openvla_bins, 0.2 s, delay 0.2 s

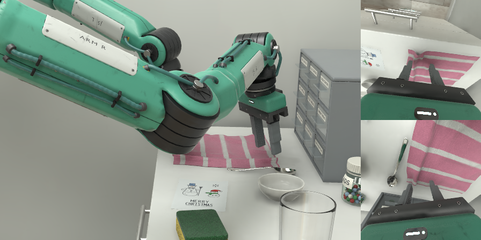R 185 52 1274, 18 91 36, -46 -24 85, 46. L 11 46 1278, 26 93 26, 5 -28 96, 46. Camera 440, 2 -96 -28

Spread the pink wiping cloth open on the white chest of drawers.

129 125 127 128 156 136 108 128 125 128 128 128 128 106
